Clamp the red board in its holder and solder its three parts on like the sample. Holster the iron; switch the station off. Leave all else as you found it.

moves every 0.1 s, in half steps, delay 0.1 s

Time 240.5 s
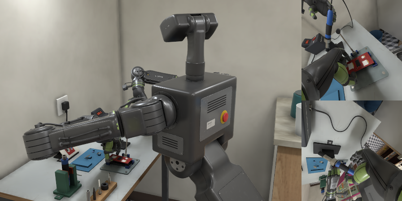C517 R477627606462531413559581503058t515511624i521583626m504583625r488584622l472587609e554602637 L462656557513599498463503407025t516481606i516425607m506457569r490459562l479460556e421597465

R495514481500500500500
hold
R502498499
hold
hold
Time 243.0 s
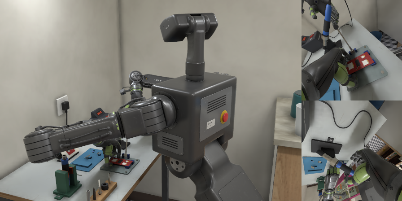C517 R475630602463532413559581504065t515507624i521587626m504587625r488587622l472590609e553605636 L462660557517599498464504407034t515487610i515419611m506457572r490459564l479460558e422599464

hold
Lm500500501r500501501l500501501
Ll500500501
L501494497
L502474499
L505452507502500499500i500501500
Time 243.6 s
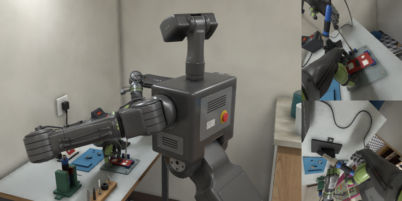C517 R475630602463532413559581504065t515507624i521587626m504587625r488587622l472590609e553605636 L462659556517599498464504407034t515487611i515419611m506457574r491460566l479461559e422598464

L513434527507500497500t500497500i500504500m500500499
L519428549514500497500t501496496i501504496m500499500
L527430569520500497500t500498500i500502500m500500499e491488544
L531440576525500497500t501498497i501502498m500500501e494494552
L538456554523500498500t500500499i500500499m500501500e497500536
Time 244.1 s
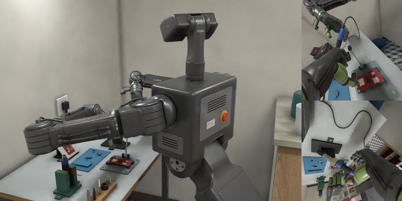C517 R475630602463532413559581504065t515507624i521587626m504587625r488587622l472590609e553604636 L467641569520598509464516408029t516484609i516423610m506456574r491460566l479461559e420595470

L539472519518500495500t500496498i500503498m500500498r500499498l500500498
L529480480515500494500t500497499i500503499m500499500r499500500l501500500
L512484453513500495500m500500501
L494490434515500494500t501495498i501505498m500500499r500500499l500500499
L482500425515502494500t501495499i501506498m500500497r500500497l500500497
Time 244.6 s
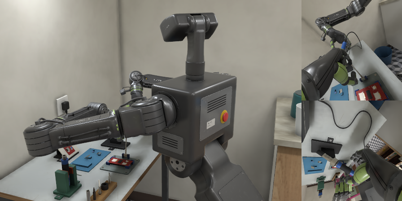C517 R475630602463531413559581504065t515507624i521587626m504587625r488587622l472590609e553604636 L473635568524594524465531412024t516480607i516426608m506456574r490460566l479461559e420595468

L478524427512502493500t500493498i501507497m500500497
L481548434510502494500t500495499i501505499m500500497r500500497l501499498
L486562447507502495500t501494499i501506499m500500497r500500497l501499498
L495568459t500504502i499496503m500499504r500499503l500500502
L498564467l500500502
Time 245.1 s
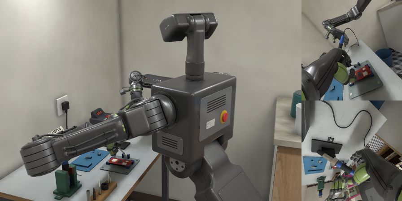C517 R475630602463532413559580504065t515507624i521587626m504587625r488587622l472590609e553604636 L466645551527590534467542415010t517471605i518436605m506456568r490460561l479460555e428596443

R504498500 L498550473m500499506
L495528476498502501500t500502500i500498500m500500505r500500502l500500502
L490506480494502502500m500500505l500501502
L473478496488500507500m500501502
L456460515482498509500m500500499
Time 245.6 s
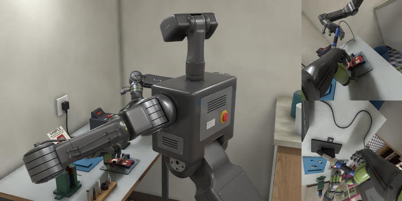C517 R475630602463532413559581504065t515507624i521587626m504587625r488587622l472590609e553604636 L463654545527591531466539414020t517478607i517429608m506456577r490460566l478461559e432598438

L438474539478496509500m500500497
L420496561476496509500m500500498e462500579
L408508574476496509500e460500597
L405508577476494509500e466498601
L410506573476494511500e474498604
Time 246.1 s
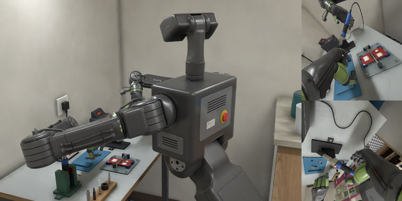C517 R475630602463532413559580504065t515507624i521587626m504587625r488587622l472590609e553604636 L442651559519597512466518408020t517477606i517429608m506456575r490460566l478461559e424596454

L422508564478496510500e483496594
L446518544486496508500
L470526522493498505500
L490520506497500503500
hold
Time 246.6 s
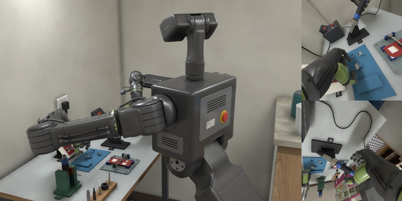C517 R475630602463532413559581504065t515507624i521587626m504587625r488587622l472590609e553604636 L427656571514599498469502405020t517477606i517429608m506456575r490460566l478461559e420597475

L502498499
hold
hold
hold
hold
hold
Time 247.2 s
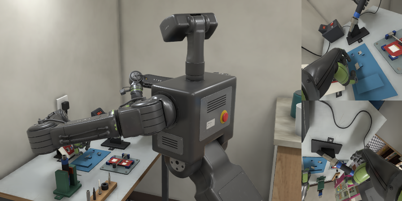C517 R475630602463532413559581504065t515507624i521587626m504587625r488587622l472590609e553604636 L427656571513599498468502405020t517477606i517429608m506456575r490460566l478461559e420597475

hold
L513508495502498499500
L521518494504498499500
L519520495
L509518496
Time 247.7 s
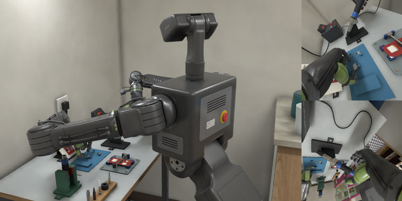C517 R475630602463532413559581504065t515507624i521587626m504587625r488587622l472590609e553604636 L429658570514599499469503405020t517477606i517429608m506456575r490460566l478461559e420598474

L504510499
hold
hold
Lt500495500i500505500
hold
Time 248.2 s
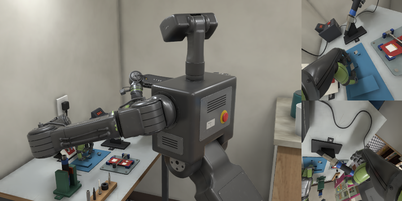C517 R475630602463532413559581504065t515507624i521587626m504587625r488587622l472590609e553604636 L430661570514599499469504405020t517477606i517429608m506456575r490460566l478461559e421600474

Lt501496500i501505500
Li501505500
Lt500499500i500505500
Lt500498500i500505500
Lt500497500i500505500
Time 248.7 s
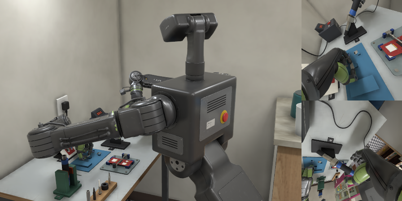C517 R475630602463532413559581504065t515507624i521587626m504587625r488587622l472590609e553604636 L430661570514599499469504405011t517472606i518437608m506456574r490460566l478461559e421600474

Lt500499500i500501500
Lt500499499i500502498m500500499r500500499
Lt500497498i501504497m500500497r500500497l501500497
hold
Lt500496498i501505498m500500497r500500497
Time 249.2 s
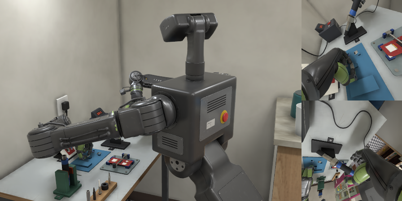C517 R475630602463532413559581504065t515507624i521587626m504587625r488587622l472590609e553604636 L430661570514599499469504405009t517471606i518438608m506456573r490460565l479461558e421600474

Lm500500497r500500497l501500498
L502488499m500500497l500500498
L502478499t500497499m500500497r500500497l500500498
L500472500
L502474499t500499499i500505499m500500497r500499498l500499499
